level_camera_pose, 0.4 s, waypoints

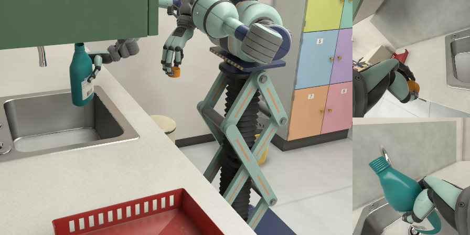R -331 597 1621, -39 63 -67, -91 -16 38, 55, tips 15 12 125, 20 81 125, 4 82 125, -13 81 121. L 3 488 1411, 0 100 1, 46 -1 89, 29, tips 16 -24 124, 24 -66 125, 5 -70 125, -10 -43 56. Camera 748, 1 42 91, 100 -3 0
R417649655461563433409484538055t500500500i500500500m500500500r500500500 L501622603500600501546499589029t500500500i500500500m500500500r500500500

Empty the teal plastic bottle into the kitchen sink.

R407650666456572447411473538040t502535492i500480497m500488498r501495499 L497612614500600501489499599014t503470489i498515495m500516495
